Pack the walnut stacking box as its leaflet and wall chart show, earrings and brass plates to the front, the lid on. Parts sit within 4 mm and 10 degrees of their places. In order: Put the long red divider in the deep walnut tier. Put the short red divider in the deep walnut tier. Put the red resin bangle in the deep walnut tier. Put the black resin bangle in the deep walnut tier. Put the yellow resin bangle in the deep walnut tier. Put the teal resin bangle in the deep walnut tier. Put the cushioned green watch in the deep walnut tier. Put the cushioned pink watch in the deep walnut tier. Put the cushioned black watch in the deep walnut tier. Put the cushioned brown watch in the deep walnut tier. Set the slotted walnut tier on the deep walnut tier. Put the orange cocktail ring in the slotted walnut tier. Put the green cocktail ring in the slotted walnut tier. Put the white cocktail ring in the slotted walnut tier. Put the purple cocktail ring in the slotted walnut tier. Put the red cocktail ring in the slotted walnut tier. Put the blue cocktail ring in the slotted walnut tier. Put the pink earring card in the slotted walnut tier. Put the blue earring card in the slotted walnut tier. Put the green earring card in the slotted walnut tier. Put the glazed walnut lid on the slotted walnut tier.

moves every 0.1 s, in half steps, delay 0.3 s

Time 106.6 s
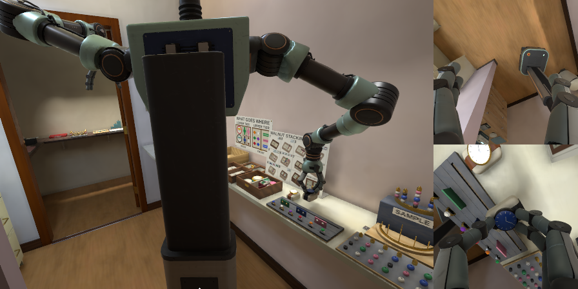C514 R593608466501600500600499501029t500475645i512522646m488522646e602515394 L361484503500600500600500495126t500575645i512426647m488426647e348436426

R419486572500502500500
R419488572
R420492570
R420494570
R422496569
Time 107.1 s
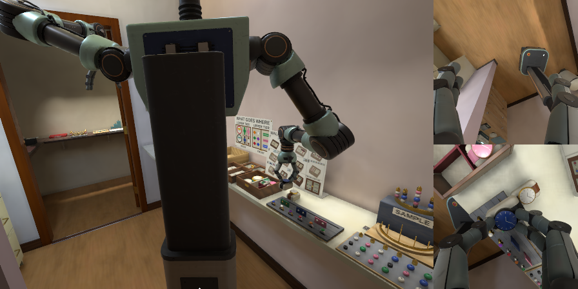C514 R573605484501600499600499500029t500475645i512522646m488522646e576541405 L361484503500600500600500495126t500575645i512426647m488426647e348436426

R427498565503502500500
R438502557
R448504547
R459506536500500500500
R469508526
